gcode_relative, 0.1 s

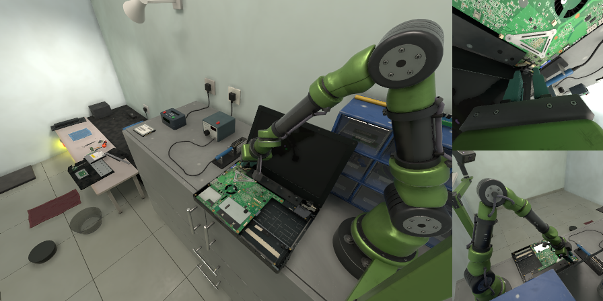R 429 55 58, 49 -15 -86, 48 87 12, 24. Camera 48 448 557, 62 -47 -63, -61 -79 0

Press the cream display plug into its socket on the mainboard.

G4 P0
